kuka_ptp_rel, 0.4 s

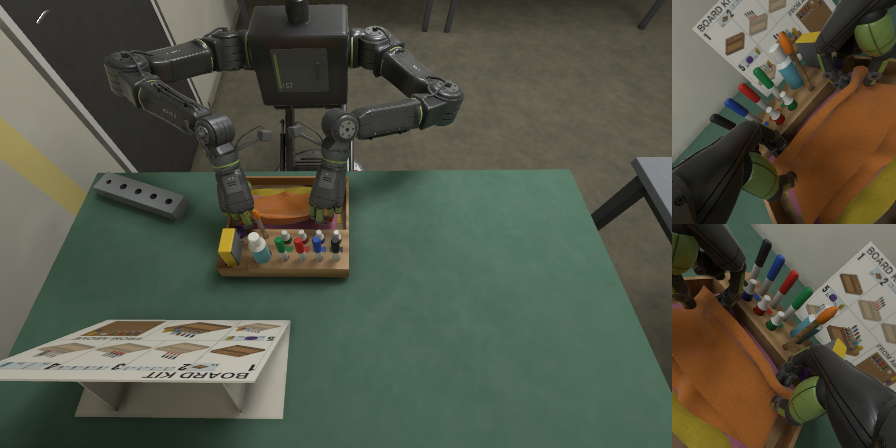R joints 112 35 -106 96 83 -60 48, 555 -106 54, -4 -1 -100, 95 30 -4, 20, tips 15 29 124, 24 62 125, 6 64 125, -10 41 62, -21 40 56. L joints 94 32 -81 97 -111 77 -131, 547 75 57, -4 -1 -100, -96 28 3, 20, tips 15 -30 124, 24 -65 125, 6 -66 125, -10 -40 64, -22 -40 57. Torso joints 216. Base. Camera 1007 129 760, -51 -3 -86, -1 100 -2

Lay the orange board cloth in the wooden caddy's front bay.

R: PTP_REL {A1 0.72, A2 0.43, A3 0.56, A4 0.43, A5 0.04, A6 -0.43, A7 0.08}
R: GRIP(25.1)
R: SET_index({index_x 0.0, index_y 1.5, index_z 0.2})
R: SET_middle({middle_x -0.2, middle_y -1.2, middle_z 0.6})
R: SET_ring({ring_x 0.1, ring_y 0.0, ring_z 2.5})
R: SET_little({little_x -0.5, little_y 0.1, little_z 1.4})
L: PTP_REL {A1 0.89, A2 0.19, A3 0.45, A4 0.30, A5 0.35, A6 0.55, A7 -0.01}
L: GRIP(24.8)
L: SET_thumb({thumb_x 0.3, thumb_y -1.3, thumb_z -0.3})
L: SET_middle({middle_x 0.3, middle_y 1.5, middle_z -0.2})
L: SET_little({little_x -0.5, little_y 0.1, little_z 1.2})
